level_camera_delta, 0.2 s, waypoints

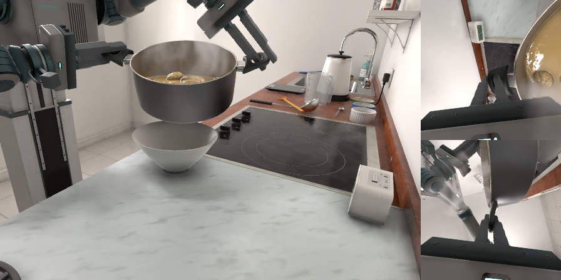R -218 64 701, 67 -9 74, -25 91 34, 12. L 131 66 645, 69 72 1, -69 65 32, 18. Camera 311, 2 38 92, 100 -4 0

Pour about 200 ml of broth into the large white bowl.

R500498500502501502488 L498496501499499500482
